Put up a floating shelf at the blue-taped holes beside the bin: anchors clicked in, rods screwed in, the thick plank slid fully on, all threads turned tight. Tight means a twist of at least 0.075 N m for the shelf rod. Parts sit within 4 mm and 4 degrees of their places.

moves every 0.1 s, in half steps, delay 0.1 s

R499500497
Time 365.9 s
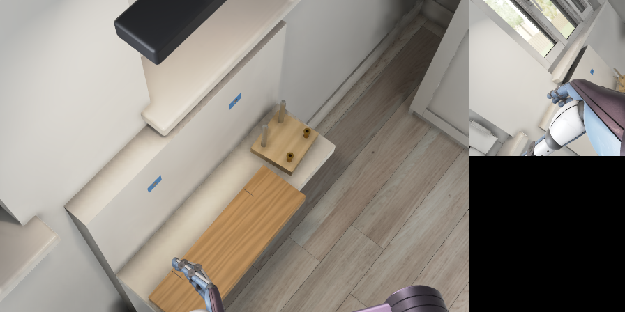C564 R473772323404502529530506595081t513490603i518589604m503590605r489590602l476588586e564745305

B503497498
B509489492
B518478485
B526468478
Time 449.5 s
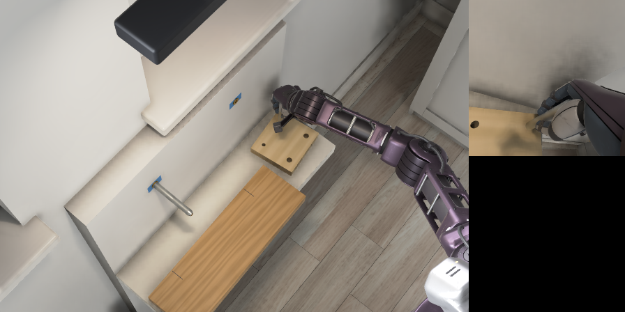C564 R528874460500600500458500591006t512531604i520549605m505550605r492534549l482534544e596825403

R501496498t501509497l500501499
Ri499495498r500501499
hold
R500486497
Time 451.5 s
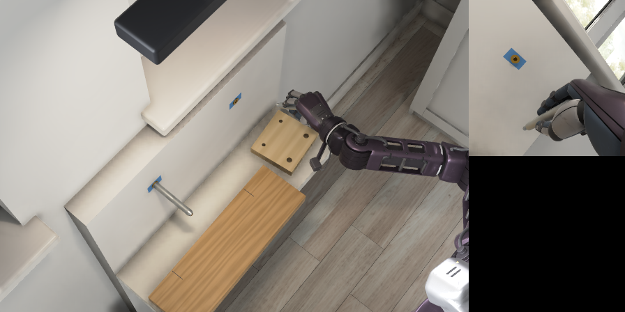C564 R530840444454570554457429556006t512530604i520549605m505549605r492536547l482535543e627828398

R479484468530490527500
R479486468530490527500
R479486468530490527500
R481486469530492527500
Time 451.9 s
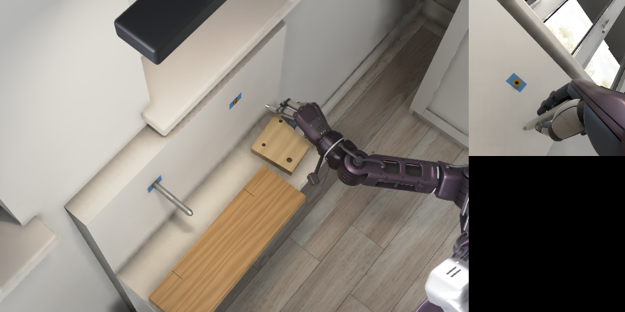C564 R525837439439549562468413538006t512530604i520549605m505549605r492536547l482535543e626838391

R481484469530492527500e476556451
R480486470530492527500e473546458
R480486470530490527500
R474488474530492527500
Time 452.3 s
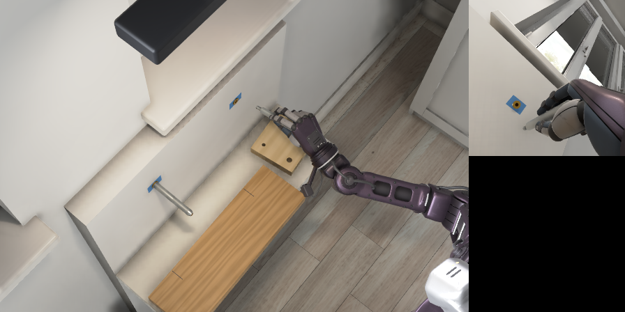C564 R521834433429525566483403519006t512530604i520549605m505549605r492536547l482535543e621847382

R469488482528494526500
R467490491524496522500
R471494499519498519500
R480496500512498511500
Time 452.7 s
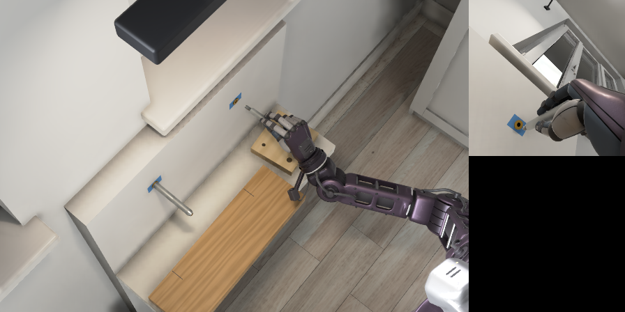C564 R515832432425503566498400502006t512530604i520549605m505549605r492536547l482535543e613848384

hold
R498498499502500501500
R501498498
hold
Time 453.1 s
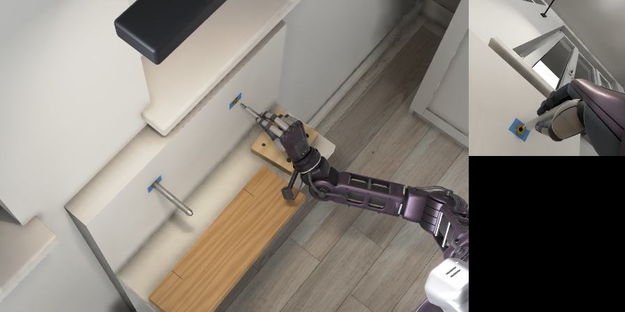C564 R514831432424500566500400500006t512530604i520548605m505549605r492536547l482535543e611848384

hold
R497498500
R493500503502498501500
R489500505503498502500
R488500506503498502500
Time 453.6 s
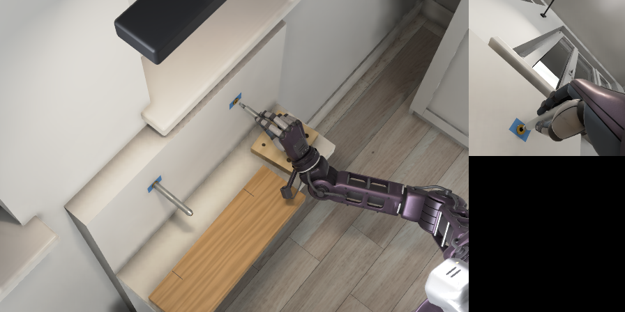C564 R513832433424499565501400499006t512530604i520548605m505549605r492536547l482535543e610847385

R490498507
R491498506
R491498506
R489498505
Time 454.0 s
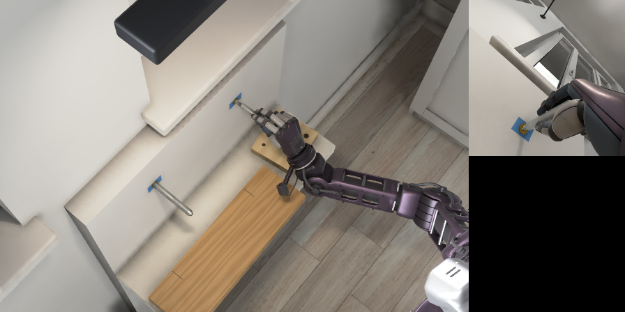C564 R511832434424498565502400499006t512530604i520548605m505549605r492536547l482535543e607847386

R491498506
R491498506
hold
hold
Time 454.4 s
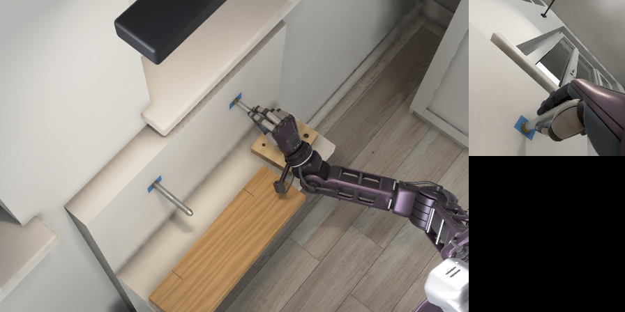C564 R510832436424498565502400499006t512530604i520548605m505548605r492536547l482535543e605846386

R500498497
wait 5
Rt501509497i499496498m500496498
Rt500502500i500499500m500499500
Rt500498500i500502500m500502500
Rt500497500i500504500m500504500
Rt500494500i500507500m500507500r500500501l500500501
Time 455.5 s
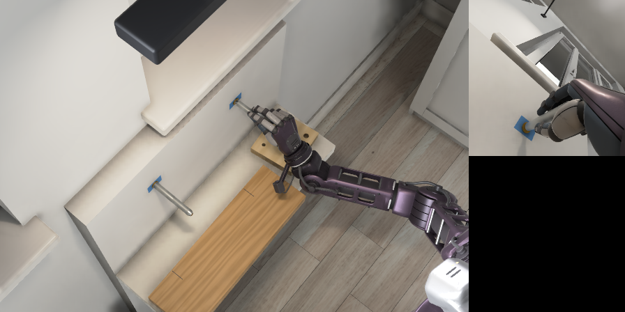C564 R510832435424498565502400498010t512527605i520550605m505550605r492536547l482535543e605846386

Rt501493499i500508500m500508500r500499504
Rm500505500r500499503l500498504
Rt500498500r500498505l500499503
R503498500498500499500r500500503l501498503
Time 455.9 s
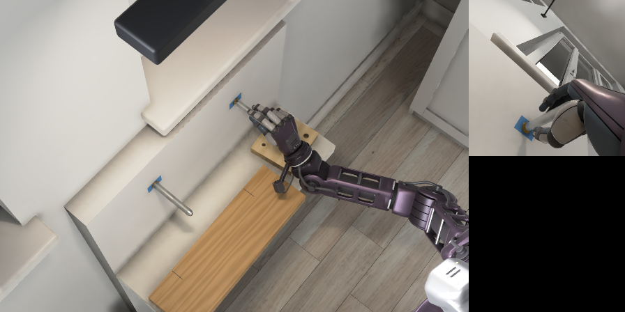C564 R510832435424498565502400498024t513521604i520557605m505557605r492535551l482533546e605846386

R513498507495500494500r500500503l501499502
R522498514489500487500r500500502l501499502
R530498520483500483500
R529496518479500478500r500500502l500500501
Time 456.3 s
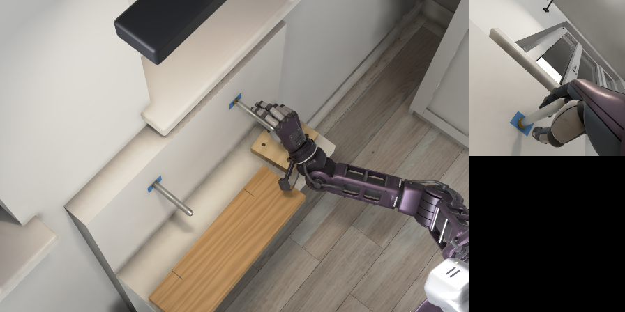C564 R513832438424507565495400505024t512521605i520558605m505557605r492534554l482532549e611846387

R519496511477500474500r500500501l500500501
R508498503477500471500
R498496499477500471500r500499501
R495496496477498471500
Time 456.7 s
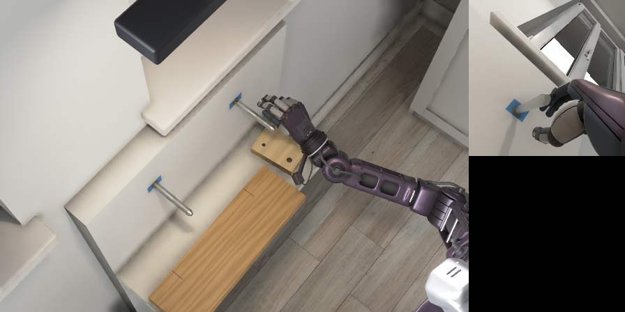C564 R516832440428531561477405521024t512521605i520558605m505557605r492534555l482532549e616846385

R496496499477498471500
R499502502475500470500
R499504502474502471500
R500504500477502474500
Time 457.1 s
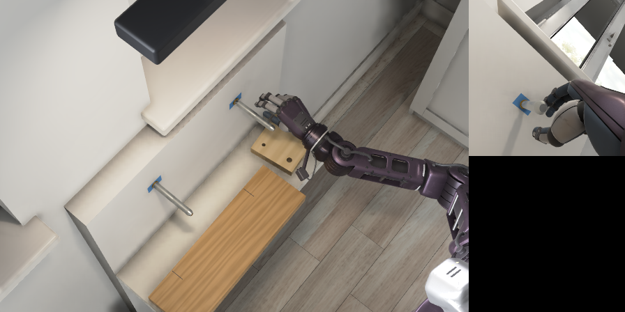C564 R515833440435553554459415535024t512521605i520558605m505557605r492534556l482532550e620834396

R498500499482500480500
R500500500489500487500
R500498500495500494500
hold
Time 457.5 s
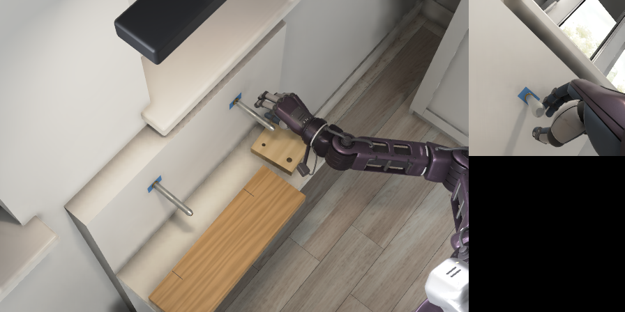C564 R516833440441564550451423542024t512521605i520558605m505557605r492534556l482532550e620827401

R500498497
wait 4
R498500499
hold
R500500497
hold
hold
R486496482
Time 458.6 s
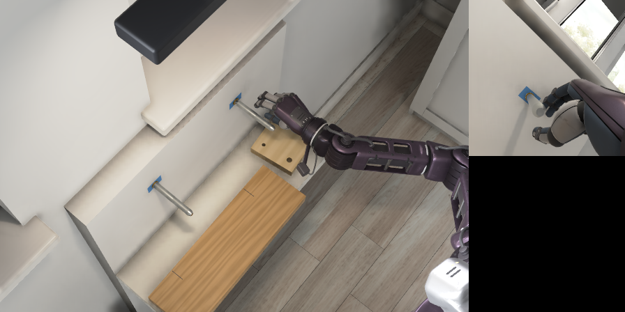C564 R516834440442564549451423542024t512521605i520558605m505557605r492534556l482532550e620827401

R475496470
R477512474501498498500
R489530487
R494544491i501500501
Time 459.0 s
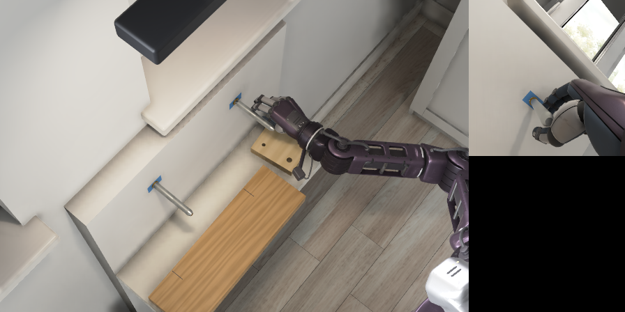C564 R513834437442564550451423542024t512521605i518559605m505557605r492534556l482532550e617830400

R495550494e502520487
R494550495e501520486
R494552495i502494500e497522483
R493552493i502494499e497526480
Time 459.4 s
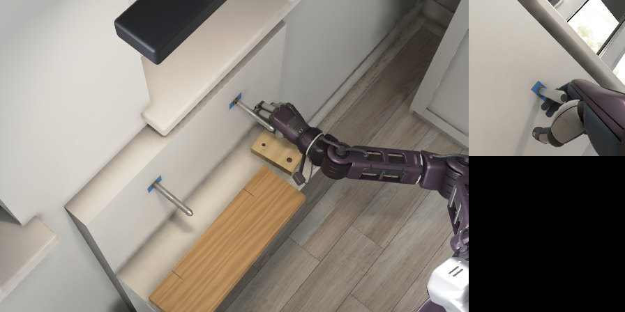C564 R514842438441564550452423542025t512521605i518561606m505557605r492534556l482532550e617834397

R493546493i502494499e497522483
R502524501i502496499e505508494
R511480513e515482511
R512428514i501501500e518454530
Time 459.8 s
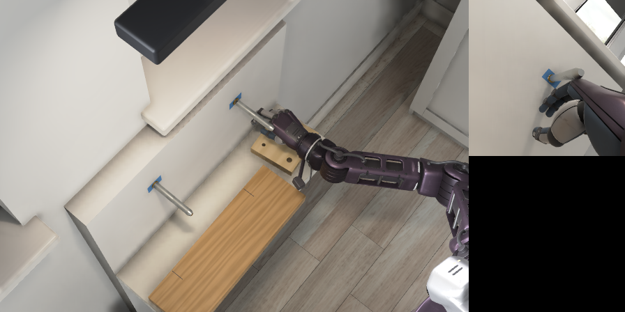C564 R514848438441565548451424542022t512521605i520555605m505557605r492534556l482532550e618835396

R505398504i500503500e511440540
R489420482i499503500e494460528
R477462471e483490510
R479506475e484512495
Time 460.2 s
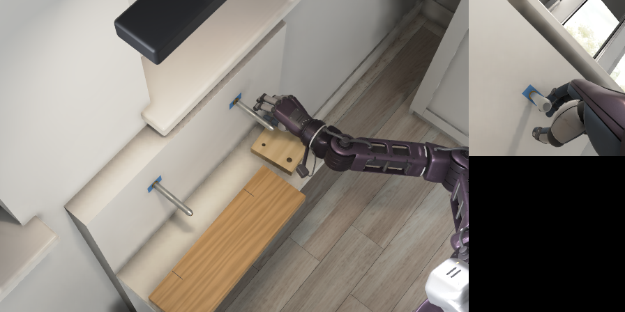C564 R514834438441565549450424541023t512521605i520557605m505557605r492534556l482532550e618827401

R489530485e494520488
R494546491i501502501e499524484
R495550494e502524484
R494552495i502497500e500526483
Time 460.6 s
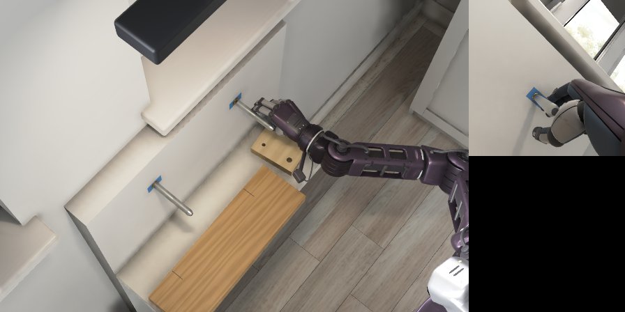C564 R514838437442564550452423542025t512521605i518561605m505557605r492534556l482532550e618831399

R494554495e498526482
R493554493i503494500e497526480
R495548494
R502524501i502496500
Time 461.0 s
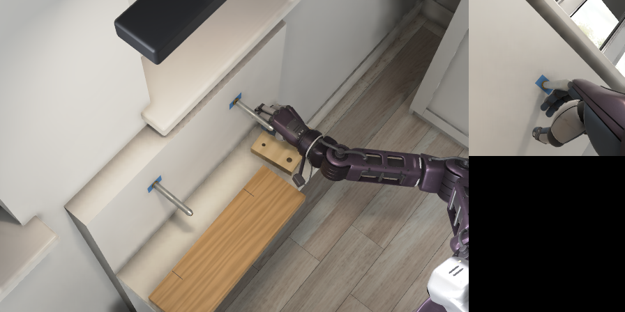C564 R514846438441564549452423543024t512521605i520558606m505557605r492534556l482532550e618835396

R509482511
R512430514
R506400502i499501500
R490422483i499502500
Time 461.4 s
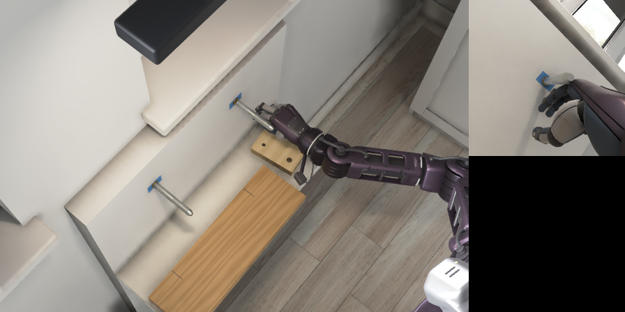C564 R515840440441564549451423541022t512521605i521555605m505557605r492534556l482532550e619829399

R477462471
R479506475500500500500e484510498
R488528486e493516493
R494544491i502502500
